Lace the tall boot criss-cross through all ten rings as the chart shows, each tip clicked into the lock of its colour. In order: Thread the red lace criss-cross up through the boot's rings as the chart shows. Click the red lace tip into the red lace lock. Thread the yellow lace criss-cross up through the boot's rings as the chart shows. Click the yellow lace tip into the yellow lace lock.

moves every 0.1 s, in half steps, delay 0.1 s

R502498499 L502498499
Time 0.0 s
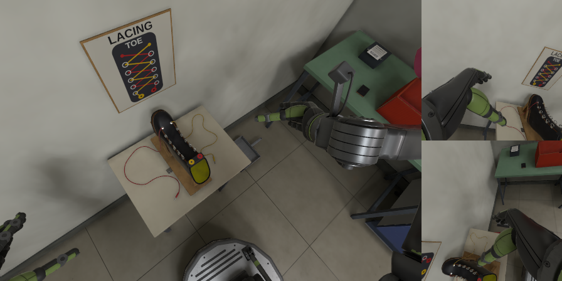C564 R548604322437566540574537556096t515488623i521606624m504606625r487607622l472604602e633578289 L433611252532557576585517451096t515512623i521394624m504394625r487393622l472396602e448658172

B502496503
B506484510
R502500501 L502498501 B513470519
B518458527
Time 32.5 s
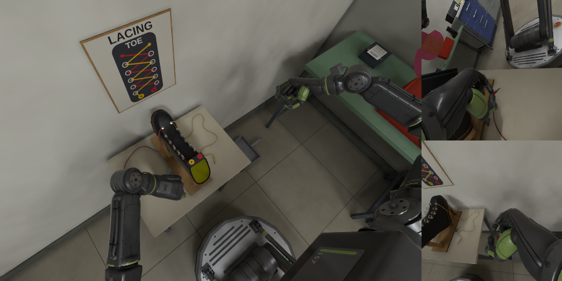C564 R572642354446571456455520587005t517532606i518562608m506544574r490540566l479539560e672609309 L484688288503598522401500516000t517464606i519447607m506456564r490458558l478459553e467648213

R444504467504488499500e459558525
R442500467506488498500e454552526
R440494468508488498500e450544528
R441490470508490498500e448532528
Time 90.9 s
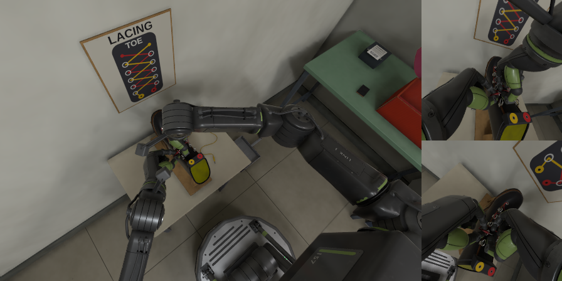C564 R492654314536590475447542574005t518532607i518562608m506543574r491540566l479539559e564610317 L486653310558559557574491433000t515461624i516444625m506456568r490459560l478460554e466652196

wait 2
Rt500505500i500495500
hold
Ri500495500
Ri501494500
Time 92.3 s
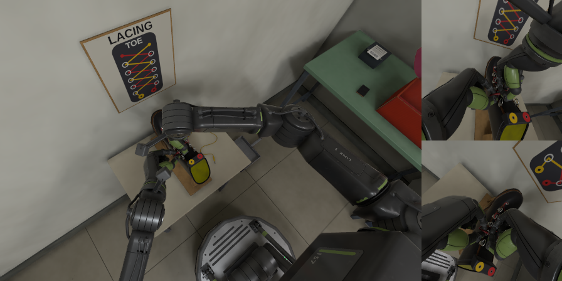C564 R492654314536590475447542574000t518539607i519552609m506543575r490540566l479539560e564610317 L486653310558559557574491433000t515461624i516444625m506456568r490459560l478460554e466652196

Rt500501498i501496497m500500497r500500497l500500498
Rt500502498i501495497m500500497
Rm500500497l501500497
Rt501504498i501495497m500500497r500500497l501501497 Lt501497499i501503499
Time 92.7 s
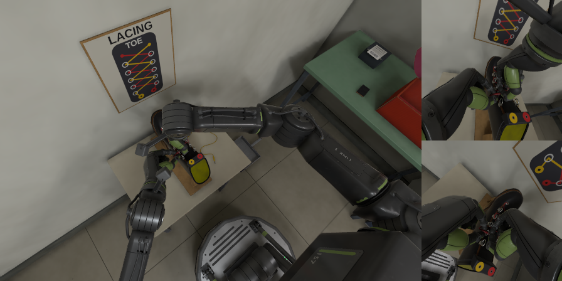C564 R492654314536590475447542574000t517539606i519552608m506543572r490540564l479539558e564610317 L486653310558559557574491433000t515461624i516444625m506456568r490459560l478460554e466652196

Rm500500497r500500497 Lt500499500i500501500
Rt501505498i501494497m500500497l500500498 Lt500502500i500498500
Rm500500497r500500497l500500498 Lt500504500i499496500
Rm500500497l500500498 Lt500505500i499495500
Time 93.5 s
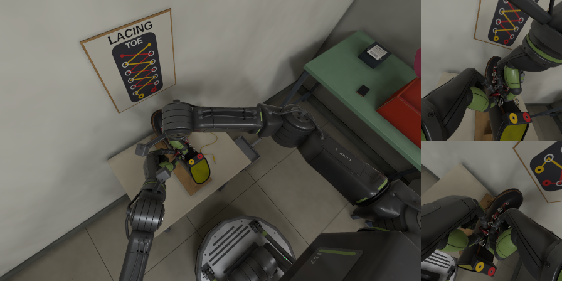C564 R492654314536590475447542574000t518539607i519551608m507544565r490541558l479541553e564610317 L486653310558559557574491433002t515465624i516440625m506456568r490459560l478460554e466652196

Rm500500502r500501502
hold
Lt500504501
hold
R504498501
R506496505 Lt500505501
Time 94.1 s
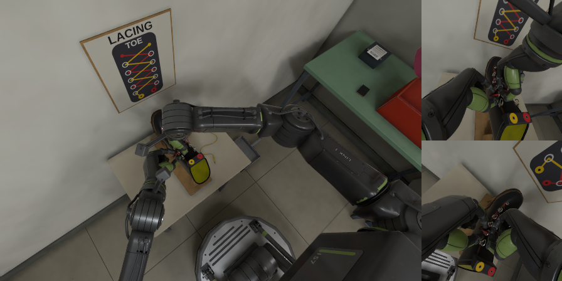C564 R492654314536590475447542574000t518539607i519551609m507544567r490542560l478541554e564610317 L486653310558559557574491433002t515465624i516440625m506456568r490459560l478460554e466652196

R509494510
R512492513499498502500 L504496501
R517490514497498505500 L502494499
R518488511495500510500 L502488499
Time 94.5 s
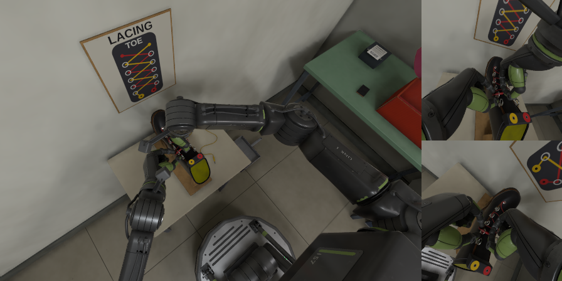C564 R493653316536590475446542573000t518539607i519551609m507544567r490542560l478541554e565610318 L486653310558559556574491433004t515467624i516440625m506456568r490459560l478460554e466652196

R517486507491504519500 L499482498
R517484501489508524500 L499474498498500499500
R516484499488510529500 L499474498493502498500
R516484497488512531500 L500476500486506496500t501500500m500500501r500500501l500500501
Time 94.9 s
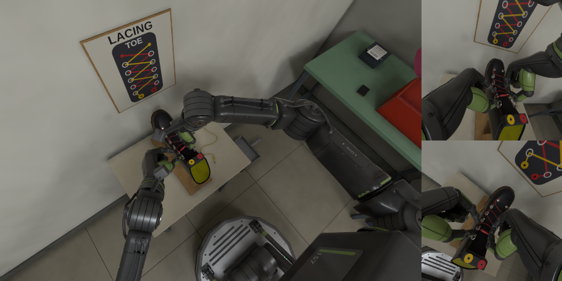C564 R496651317521592468443538572000t518539607i519552609m507544567r490542560l478541554e574613323 L486649310559559556574489433007t515470625i516440625m506456568r490459560l478460554e465651197

R515486495488512531500 L501482504477510494500t500498500i500499500m500500502r500500502l500500502
R513488494491508526500e547518517 L504484507473514494500
R510490497493506517500 L505488509469516493500m500500502r500500502l500500502
R508494498495504510500 L505490509466516491500m500500502r500500502
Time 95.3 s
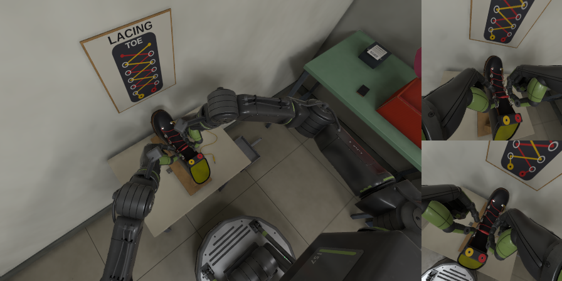C564 R498648316500592460441532574000t518539607i519551609m507544567r490542560l478541554e585618328 L486646310565564540567475431006t515468625i516439625m506456570r490459562l478460556e462644204

L507490508466516491500m500500502r500500502l500500502
L507488508467516493500m500500502r500500502
L507490508467516493500m500500502
L507490508470514492500m500500502r500501501
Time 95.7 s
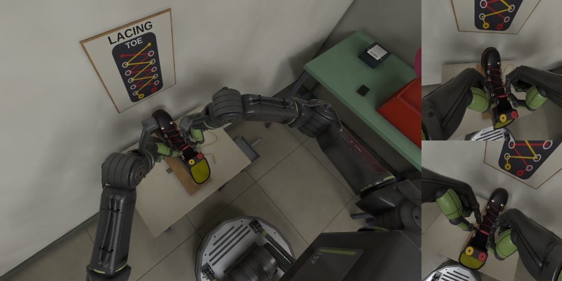C564 R498648316496591459441531574000t518539607i519551609m507544567r490542560l478541554e588619329 L487644311573567515557453433005t515468625i516439625m507456572r490459565l478460558e461636217

L506492507477512494500r500501501l501501501
L505494503482508497500
L504496501489504497500
L502498499496502499500
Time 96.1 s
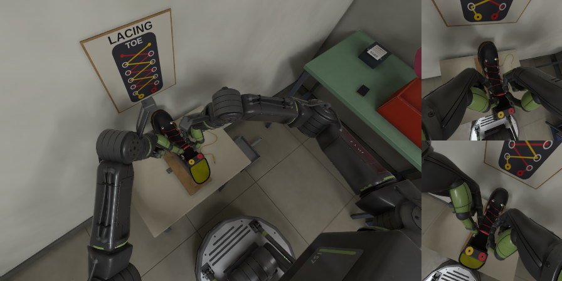C564 R498648316496591459441531574000t518539607i519551609m507544567r490542560l478541554e588619329 L488643312576565498550440437005t515468625i516439625m507456574r490460566l479461559e463629226

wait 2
L502498499500500500500
hold
R499498498
hold
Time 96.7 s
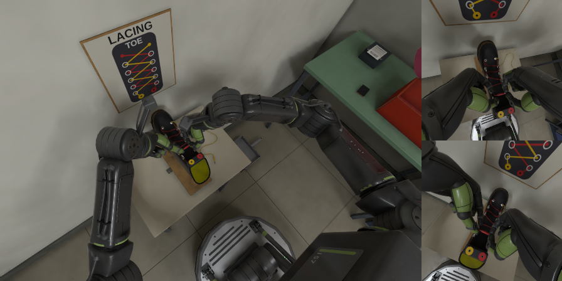C564 R498648316496591459441531574000t518539607i519551609m507544567r490542560l478541554e588619329 L488643312576564497549439438005t515468625i516439625m507456574r490460566l479461559e464628228

hold
hold
L504500499503500495500
L508504500508498491500
L513510500512496486500
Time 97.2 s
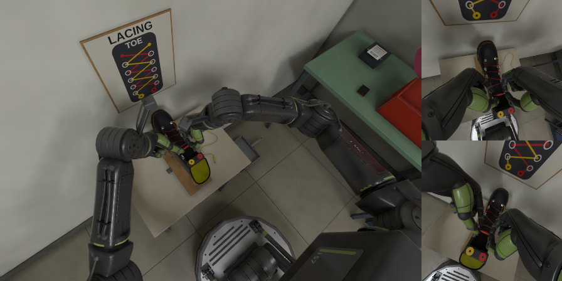C564 R498648316496591459441531574000t518539607i519551609m507544567r490542560l478541554e587619329 L489643312577563497548439437005t515468625i516439625m507456574r490460566l479461559e464629227

L515512502513494481500
L511510501510496484500
L506504500506498492500
L504500499503498497500
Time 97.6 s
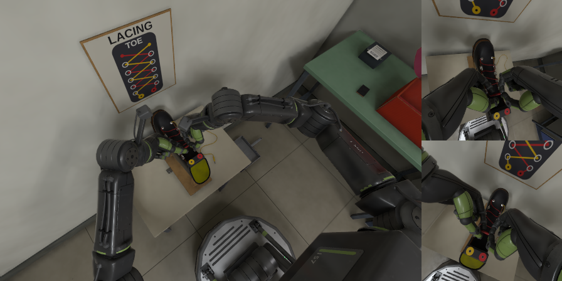C564 R498648316497591459441531574000t518539607i519551609m507544567r490542560l478541554e587619329 L491645313584554505543439434005t515468625i516439625m507456574r490460566l479461559e464635223

L504500499
hold
hold
Lt500493500i500505500
hold
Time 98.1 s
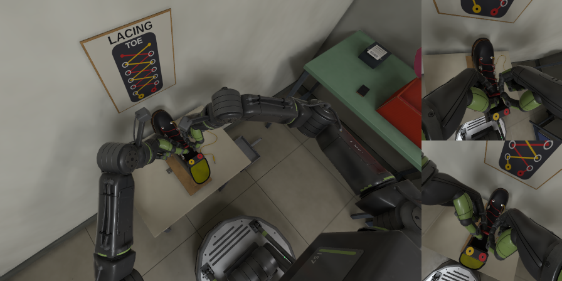C564 R498648316496591459441531574000t518539607i519551609m507544567r490542560l478541554e587619329 L492646313585553506543439433005t515468625i516439625m507456574r490460566l479461559e464636223

Lt500493499i500505500
Lt500493499i501505500
Lt500499500i501505500
Lt500498499i500503499
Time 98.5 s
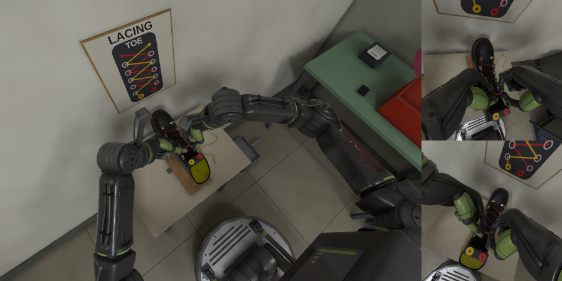C564 R498648316496591459441531574000t518539607i519552609m507544567r490542560l478541554e587619329 L492646313585553506543439433000t515462625i516444626m507456574r490460566l479461559e464636223

Lm500500499r500500499l500500499
Lr500500498
Li500501499m500500498
Rt500501499i500498499 Lt501494499i501504499m500500498r500500498l501500498
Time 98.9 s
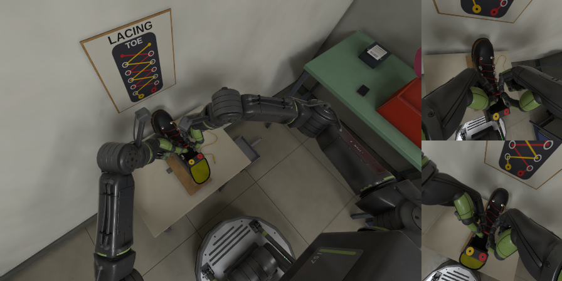C564 R498648316496591459441531574000t518539607i519551609m507544567r490542560l478541554e587619329 L492646313585553506543439433000t515462624i516445626m507456573r490460565l478461559e465636223

Rt500500499i500499500 Lt501494498m500500497r500499498
Rt500498500i500502500 Lm500500497r500500497l501499498
Rt500496500i499505500 Li501505498m500500497r500499497l500499498
Rt500491501i499511499m500500502r500499502l500500501 Li501506498
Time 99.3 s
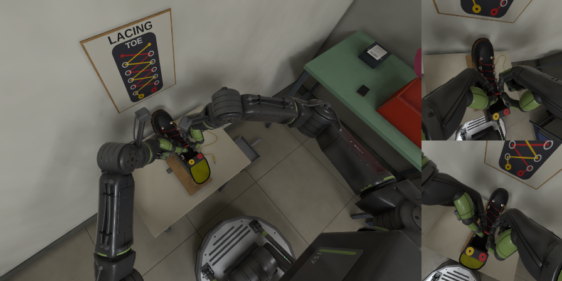C564 R498648316497591459441531574000t518538607i519552609m507544567r490542560l478541554e587619329 L492646313585553506543439433000t515460624i516444626m507456570r490459562l479461557e465636223

Rt500495500r500498503l500500502 Lt500497500i500504499l500500499
Ri499505500m500501503r500499505 Lt500498500
Ri500501500m500499505l500500502 Lt500499501i500501501m500500506r500501506l500501505
Rr500500502 Lt500499499i500503499r500501505l500501504
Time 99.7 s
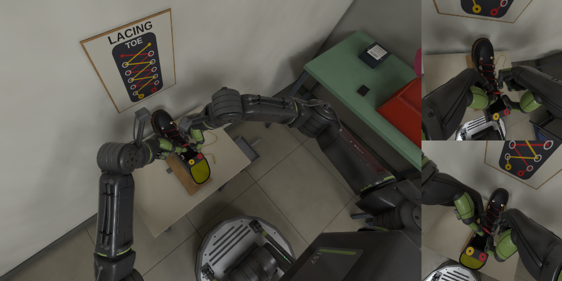C564 R498648316497591459441531574006t518532607i518562608m507544569r490540563l478541555e587619329 L492646313585553506543439433000t515458624i516447625m507456568r490459560l479460555e465636223

Rm500500502r500500502l500500502 Lt500496499i501506498m500500502r500500502l500500501
R502498499m500500502 Lt500495499i501506498m500500497r500500497l501500498
R504498501l501499503
R507498502499502502500 L502496499498500501500m500500497r500500497l500499498
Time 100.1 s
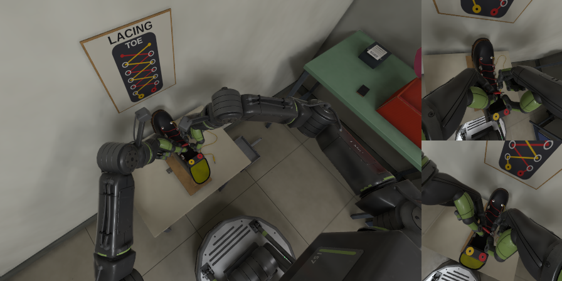C564 R498648316496591459441531574006t518532607i518562608m507544573r490540566l478540558e587619329 L492646313585553506543439433000t515458624i517448625m507456572r490459564l479461557e465636223

R511500503497502505500 L502496499495502504500t501496499r500499498
R518504505492504509500 L504496499490502509500
R523510506485506513500 L504494499484502515500
R524516503480508516500 L506492500479504521500
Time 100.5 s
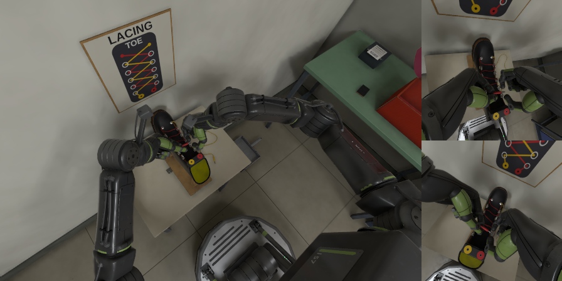C564 R500648317493590456441531574006t518532607i518562608m507543574r490540566l479539560e591621330 L492646313583556503544438435000t515458624i517449625m507456569r490459561l478460555e465634224

R523520501479510519500 L507492502476504524500
R521518500478510517500 L507492502474504525500m500500499
R516514499483508513500 L507492502474504525500
R510508499488504510500 L506494498476504524500
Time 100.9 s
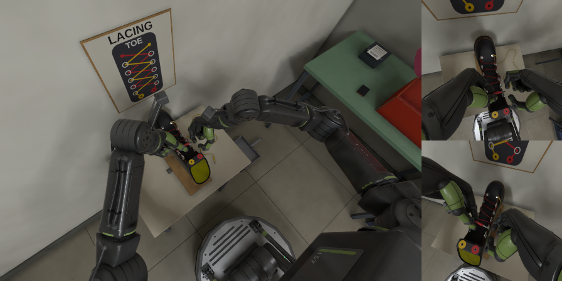C564 R504652317479580444442536573006t518532607i518562608m507543574r490540566l479539560e602629330 L493645313573568491553436445000t515458624i517448625m507456569r490459561l478460555e466626233

R506504498 L505500496480504518500e510460526
R501500498499500502500 L505504494487502512500
L504504493493502506500e499482504
L503504495497500503500
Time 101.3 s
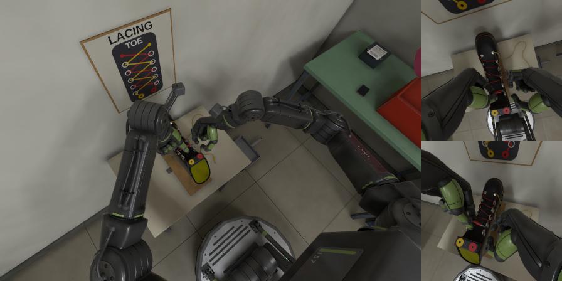C564 R505653317474576440442537572006t518532607i518562608m507543574r490540566l479539560e606632329 L493645312562575478561436453000t515459625i517448626m507456568r490459561l478460555e469618239

L501502496
hold
hold
hold
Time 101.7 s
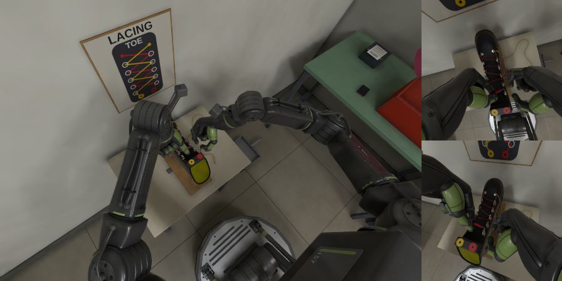C564 R505653317474576440442537572006t518532607i518562608m507543574r490540566l479539560e606632329 L494646312561576477562436454000t515459625i517448626m507456568r490459561l478460555e468617239

hold
hold
L499500496
hold
L499498498
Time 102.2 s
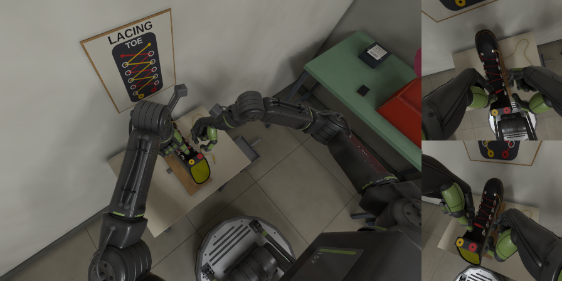C564 R505653317474576440442537572006t518532607i518562608m507543574r490540566l479539560e606632329 L493646312561576477562436454000t515459625i517448626m507456568r490459561l478460555e468617239

Lt501495498l501500499
Li501506498
hold
L499498498503500497500r500500499
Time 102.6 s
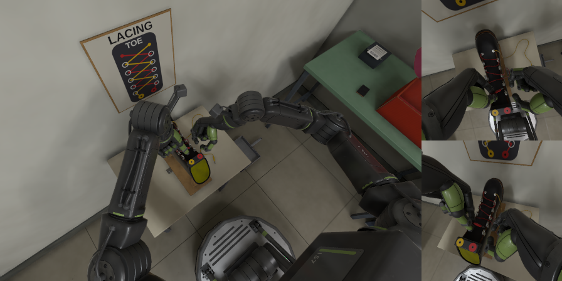C564 R505653317474576440442537572006t518532607i518562608m507543574r490540566l479539560e606632329 L493646312561576477562436454000t515459624i517448626m507456568r490459561l479460555e468617238

R498498494498500499500 L499500496506502492500m500500499
R493498492495498497500 L498502492507502483500
R491500490494498495500 L497504490511502474500
R493500492495498497500 L495504489515502466500
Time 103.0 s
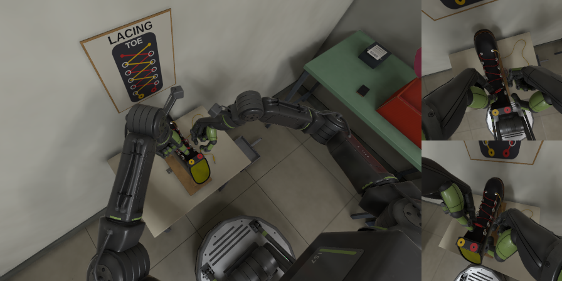C564 R505653316475575439441539571006t518532607i518562608m507543574r490540566l479539560e605632329 L493647311566572479557434451000t515459624i517448626m507456567r490459560l479460554e467619236

R496498495 L495504489516502464500
L495504491517502466500
R501498498499500498500 L497506490515502468500
L498504492513502473500
